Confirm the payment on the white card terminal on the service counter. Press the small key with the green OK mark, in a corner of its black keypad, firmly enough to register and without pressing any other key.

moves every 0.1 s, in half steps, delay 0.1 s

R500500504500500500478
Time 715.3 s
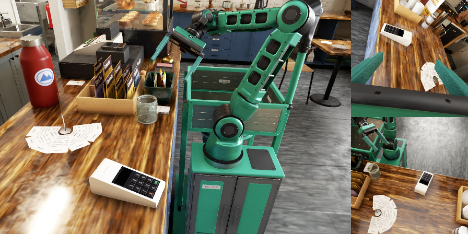C531 R496583475454551428413456524128e605535494

R498498495500500500500
R496500478501500498460
R493502458504498497460
R489504440506498497460
R489508422510498494476
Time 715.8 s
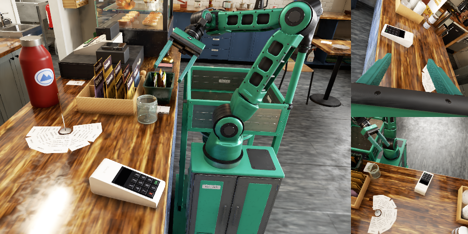C531 R494583469455553428413457523077e607536493

R493510415513498493467
R495514407515498492500
R498516406515498492478
R500520405516496491500
R504522407516496491479e498500478
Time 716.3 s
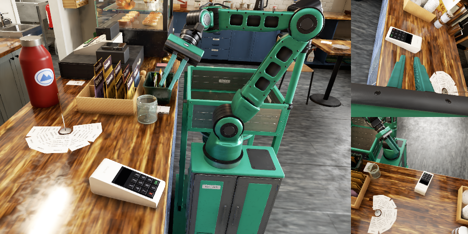C531 R493588442462567436409462514021e612538488

R506524408516498491500e491496475
R506528408517498489500e482492479
R507532411517496489500e473488483
R510538413516496491500e465484484
R510544417516496491500e458484485
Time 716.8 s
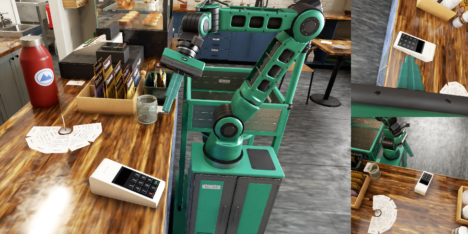C531 R495597418471580447405469505000e607536484

R509550419516496491500e449480485
R506556424514496491500e441478483
R505562430513496493500e435478481
R501568439510498494500e430478483
R498566453507498495500e429480485
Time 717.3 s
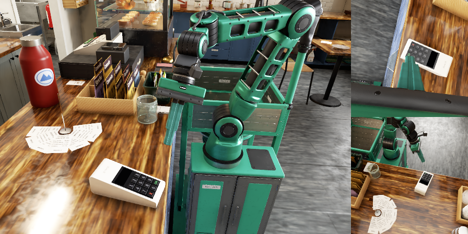C531 R497611399479588458403476499000e597532482

R495562470505498498500
R493556478503500499500
R495544488
R492534494
R496520500
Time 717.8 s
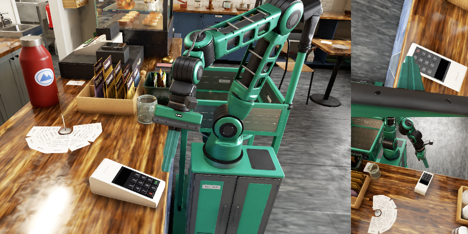C531 R495626391481590461402478497000e586529480

hold
hold
hold
hold
hold
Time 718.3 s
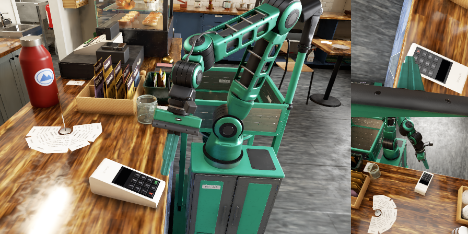C531 R495628391481590460402478498000e584528479

R499498506
R500498509
hold
R500498504
hold
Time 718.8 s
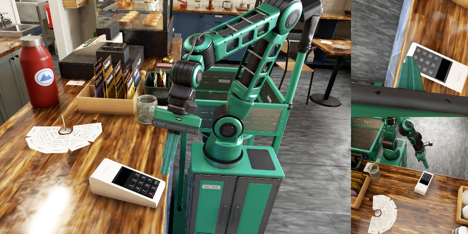C531 R495628392481590460403478498000e584528480

hold
R495508504
R491520504
R489528503
R491532504
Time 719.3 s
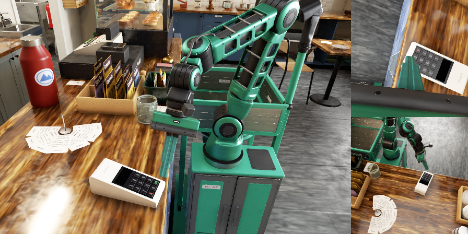C531 R494630391481590460402478498000e582528480

R493528505e447492497
R493522505
R494520506
R496518507
R499512506
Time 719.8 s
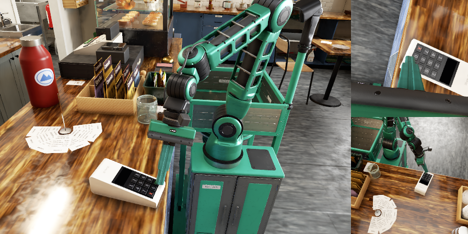C531 R492638391481590460402478498000e576527479

hold
hold
R502492505
R505476507501500498540
R508452511500500500540
